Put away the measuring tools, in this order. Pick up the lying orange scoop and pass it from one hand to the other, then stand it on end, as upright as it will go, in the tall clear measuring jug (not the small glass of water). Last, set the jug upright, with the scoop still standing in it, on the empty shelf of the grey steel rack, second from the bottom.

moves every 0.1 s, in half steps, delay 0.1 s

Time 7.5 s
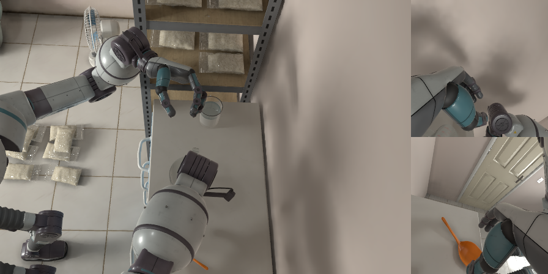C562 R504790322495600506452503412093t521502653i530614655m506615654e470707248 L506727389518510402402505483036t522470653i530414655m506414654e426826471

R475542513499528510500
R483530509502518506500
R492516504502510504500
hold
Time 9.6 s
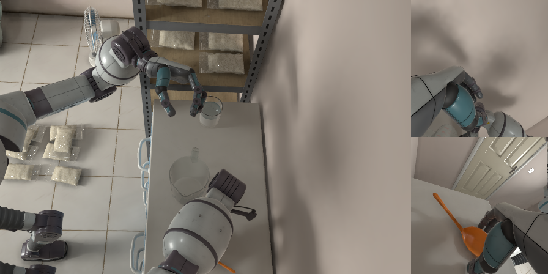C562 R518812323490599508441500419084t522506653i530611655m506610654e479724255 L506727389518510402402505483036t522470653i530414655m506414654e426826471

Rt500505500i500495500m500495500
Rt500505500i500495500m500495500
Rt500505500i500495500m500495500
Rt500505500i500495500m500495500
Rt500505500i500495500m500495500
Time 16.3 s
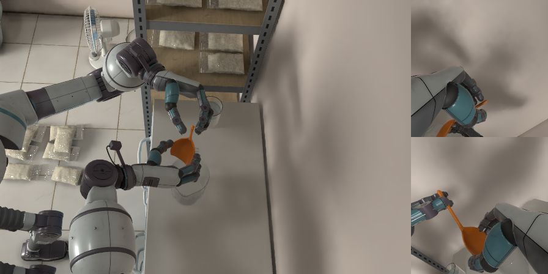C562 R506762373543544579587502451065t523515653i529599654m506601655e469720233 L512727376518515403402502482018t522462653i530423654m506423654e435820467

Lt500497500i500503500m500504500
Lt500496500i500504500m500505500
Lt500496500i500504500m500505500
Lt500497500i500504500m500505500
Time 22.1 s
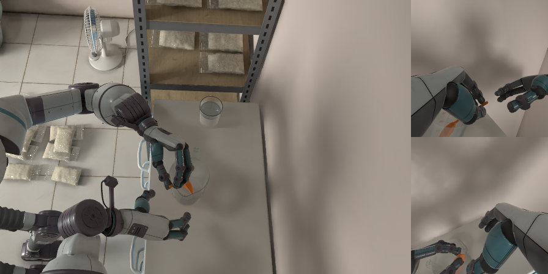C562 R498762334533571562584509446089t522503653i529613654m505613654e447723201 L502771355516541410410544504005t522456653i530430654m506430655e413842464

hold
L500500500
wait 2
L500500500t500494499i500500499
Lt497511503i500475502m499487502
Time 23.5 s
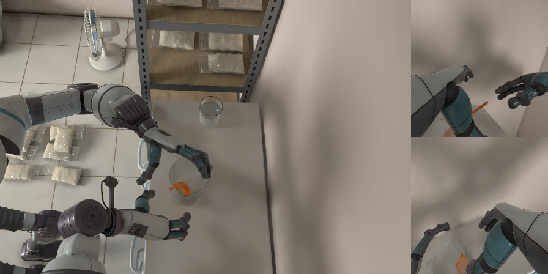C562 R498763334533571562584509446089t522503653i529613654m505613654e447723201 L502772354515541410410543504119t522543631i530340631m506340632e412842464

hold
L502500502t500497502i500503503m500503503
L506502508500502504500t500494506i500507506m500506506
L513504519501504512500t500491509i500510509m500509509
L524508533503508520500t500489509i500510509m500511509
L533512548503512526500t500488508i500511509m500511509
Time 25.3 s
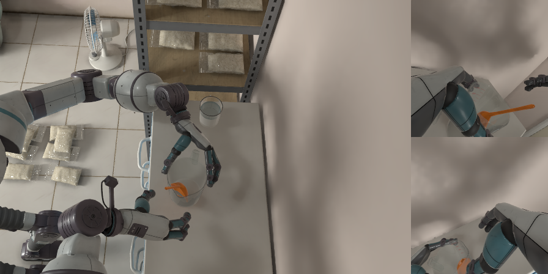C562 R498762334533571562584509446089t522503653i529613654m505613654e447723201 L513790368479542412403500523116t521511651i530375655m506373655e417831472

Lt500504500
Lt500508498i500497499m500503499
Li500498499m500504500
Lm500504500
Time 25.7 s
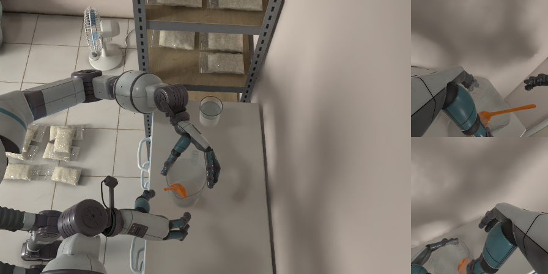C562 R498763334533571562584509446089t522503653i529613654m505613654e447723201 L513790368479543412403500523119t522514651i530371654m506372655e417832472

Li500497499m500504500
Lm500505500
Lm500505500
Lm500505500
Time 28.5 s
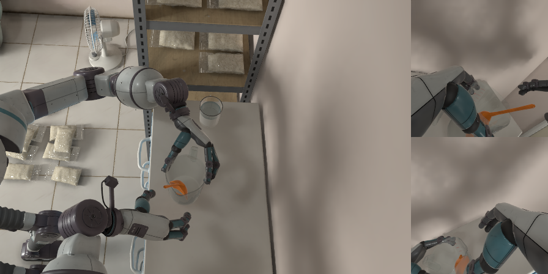C562 R498763334533571562584509446089t522503653i529613654m505613654e447723201 L512783369480542412403500523107t521509653i529380656m506384655e419828474

L450492541500494500500
L429490556500492500500
L416490567500492500500e395486554
L410494571500492500500e388508536
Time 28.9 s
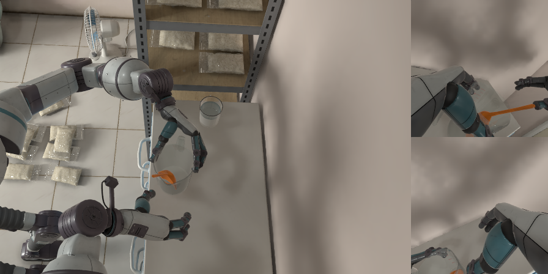C562 R498763334533571563584509446089t522503653i529613654m505613654e447724200 L501781377484543411402500518107t521509653i529380656m506384655e408826480

L410498573500492500500e393536506
L412506575500492502500e395556486
L413508579500492502500e391552482
L413516581500490502500t499474503e385544480
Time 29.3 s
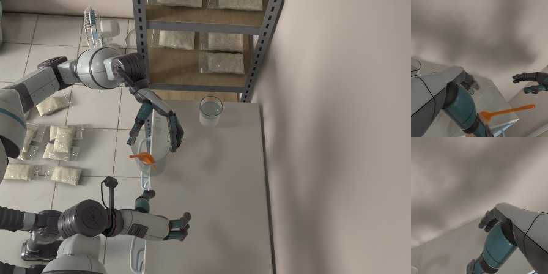C562 R498763334533571563584509446089t522503653i529613654m505613654e446724200 L484781392490543410401500511107t521509653i529380656m506384655e386832484

L413520581500490502500e383544471
L415530583500490502500e384548457
L421536584500490500500e389548446
L427546586500488500500e395548436
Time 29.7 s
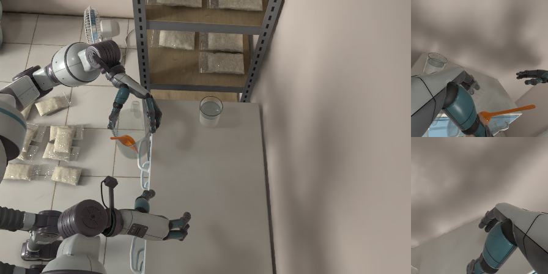C562 R498762334533571563584509446089t522503653i529613654m505613654e446724200 L467786408498542409400500502107t520509653i529380656m506384655e362841478

L431552586502488502500e402544434
L437560587502488502500
L443566585500488502500t501474504
L449574583500488500500
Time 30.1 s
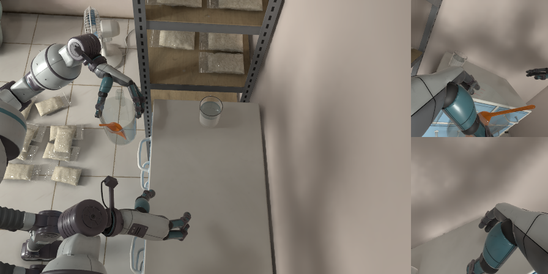C562 R498762334533571563584509446089t522503653i529613654m505613654e447724200 L454796426507543410400501492107t520509653i529380656m506384655e341851464

L453578584500490500500
L457580584500490502500
L459582584500488502500e453516443
L461582584502488502500
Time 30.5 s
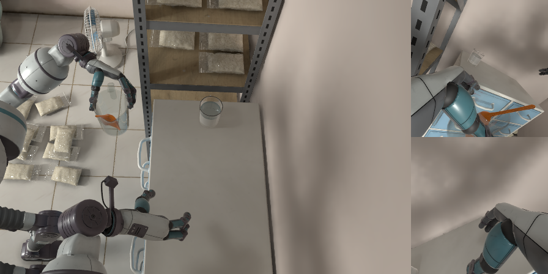C562 R498763334533571562584509446089t522503653i529613654m505613654e447724200 L445811442515542411401500484107t521510653i529380656m506384655e327855451

L461580584502488500500
L461578586500490500500
L459576590500490500500
L465572592500490502500e489502487
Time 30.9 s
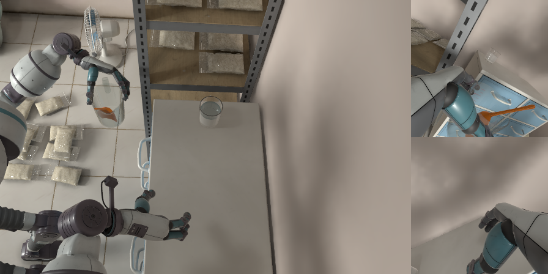C562 R498762334533571562584509446089t522503653i529613654m505613654e447724201 L437827459522542412403500476107t521510653i529380656m506384655e319858441

L475570595502490502500e502500498
L489570596502492502500
L497570598502492500500
L505570598500492500500
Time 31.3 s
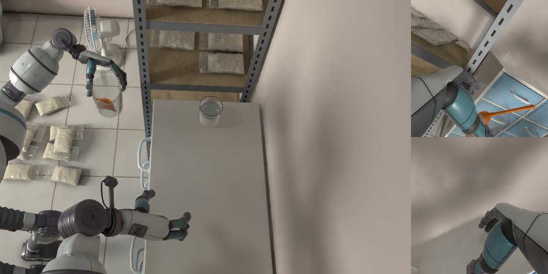C562 R498763334533571562584509446089t522503653i529613654m505613654e447723201 L433843481528542414405500469107t521510653i529380656m506384655e320857442

L509570597500490500500t502475504i500511501
L513570595502490502500
L517570591502488502500
L520560579502490500500
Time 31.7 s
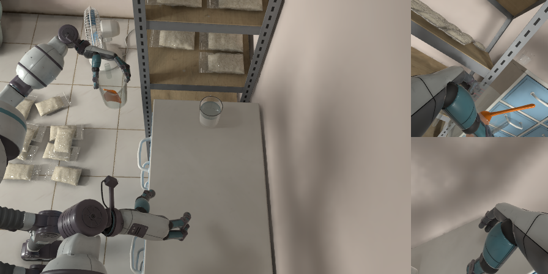C562 R498763334533571562584509446089t522503653i529613654m505613654e447723201 L435855498533542415407500464107t522510653i529380655m506384655e324857446

L518552565502492500500
L516536545502494500500
L510524529
L505510514502496502500t499475504m501516500
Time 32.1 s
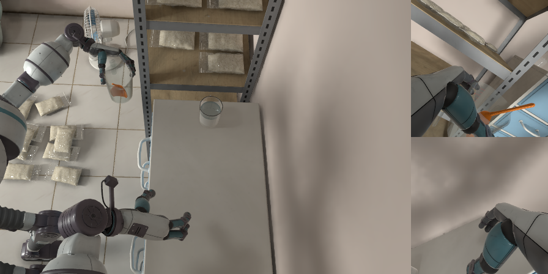C562 R498763334533571562584509446089t522503653i529613654m505613654e447723201 L438865510537542417409500459107t522509653i529380655m506384655e331856452

hold
hold
hold
L506506506
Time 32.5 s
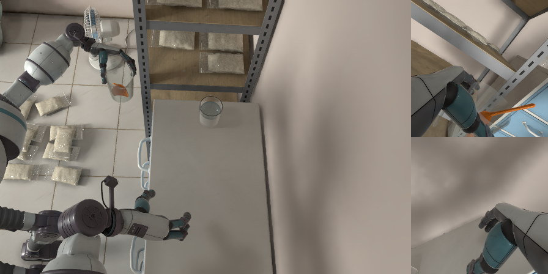C562 R498762334533571562584509446089t522503653i529613654m505613654e447723201 L438865511538543418409500458107t522510653i529380655m506384655e332856453

L511512515500498498500
L520524529500496498500
L530538542500494500500
L545550555500490500500
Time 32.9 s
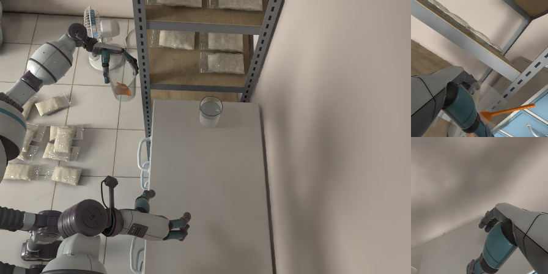C562 R498762334533571562584509446089t522503653i529613654m505613654e447723201 L441869515540543419410501456107t522510653i529380655m506384655e334856454

L559556563502488500500
L575558562502484500500
L585554555502484500500
L598550542502484500500
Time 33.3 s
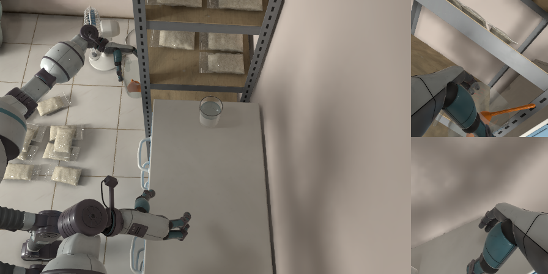C562 R498762334533571562584509446089t522503653i529613654m505613654e447723201 L454880527546542422414501449107t522509653i529380655m506384655e347855460

L606540530502484500500
L611530514502482500500t499476504m500516499
L608524504502484500500
L586526497502488502500
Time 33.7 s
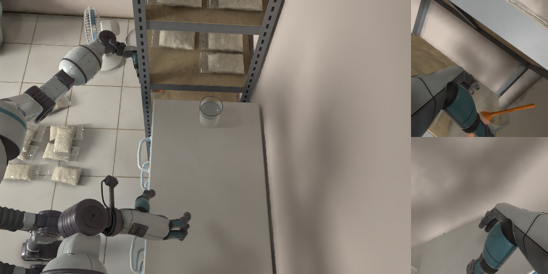C562 R498763334533571562584509446089t522503653i529613654m505613654e447723201 L475888533554542427419501441107t521510653i529380655m506384655e364855463

L560532497502492502500
L530532498502494500500
L512526499
L502514498
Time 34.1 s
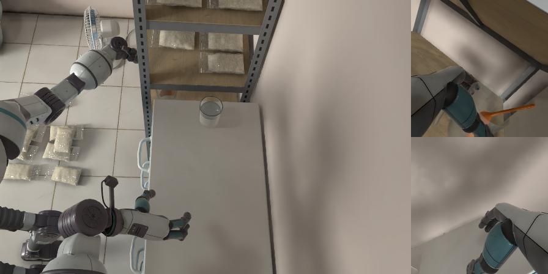C562 R498763334533571562584509446089t522503653i529613654m505613654e447723201 L486894533557543430422501437107t521510653i529380655m505384655e373856462

hold
hold
hold
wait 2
L498498502
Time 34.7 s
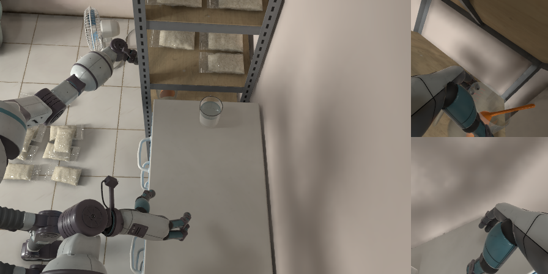C562 R498763334533571562584509446089t522503653i529613654m505613654e447723201 L486896532557543430422501437107t521510653i529380655m505384655e374856461

hold
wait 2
L500502500
L500506500
L500510500
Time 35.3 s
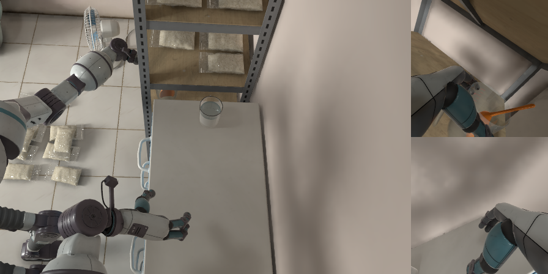C562 R498763334533571562584509446089t522503653i529613654m505613654e447723201 L486896533557543430423501437107t521510653i529380655m505384655e374856461

L500510500t499477504i501511502
L500512500
L500512500
L500514500
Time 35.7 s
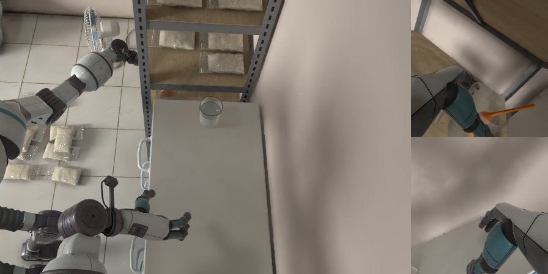C562 R498763334533571562584509446089t522503653i529613654m505613654e447723201 L486898533558543430423501437107t522510653i529380656m506384655e375856461

L500498498
Lt496477503
hold
hold
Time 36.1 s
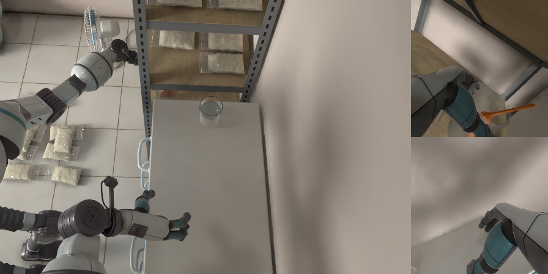C562 R498763334533571562584509446089t522503653i529613654m505613654e447723201 L486898532557543430422501437107t522510653i530380656m506384655e375856461

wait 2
Lt499489502i500505501m500508500
Lt501500500i500499500m500500501
Lt500501500m500499500
hold
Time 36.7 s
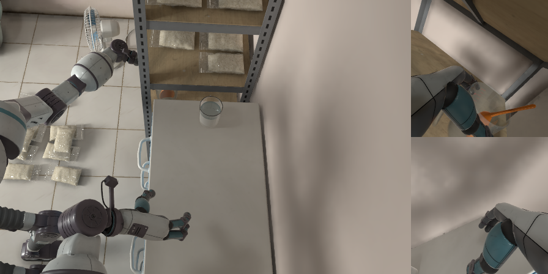C562 R498763334533571562584509446089t522503653i529613654m505613654e447723201 L486898532557543430423501437109t521511652i530379656m506383656e375856461

Li500499500m500499499
Lt500499500m500499500
Lt500502499i500496499m500495500
Lt500505498i500492498m500489500
Lt500504499i500491498m500489500
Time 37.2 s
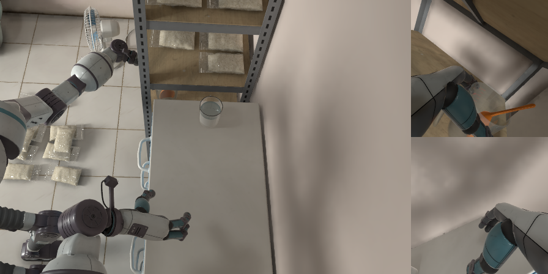C562 R498763334533571562584509446089t522503653i529613654m505613654e447723201 L486898532557543430423501437113t521513652i530377655m506381655e375856461

Lt500501500i500496499m500493499
Lt501497501i500501500
hold
L496500506t500503499i500496498m500496498
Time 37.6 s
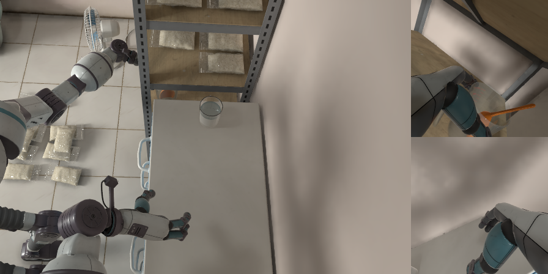C562 R498763334533571562584509446089t522503653i529613654m505613654e447723201 L486898532557543430423501437119t521516651i530370653m506370655e375856461

L487498515t500508496i500492496m500493496
L472494532t500511494i500490494m500490494
L455492552t499510494i500491494m500491494
L440488571t500506496m500494496
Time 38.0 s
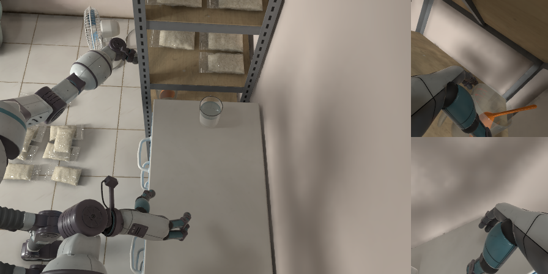C562 R498763334533571562584509446089t522503653i529613654m505613654e447723201 L483897536558543430423501437119t522523648i530364650m506363650e374855463

L429482582
L421476580t500500498
L414470571t500499500
L413464559
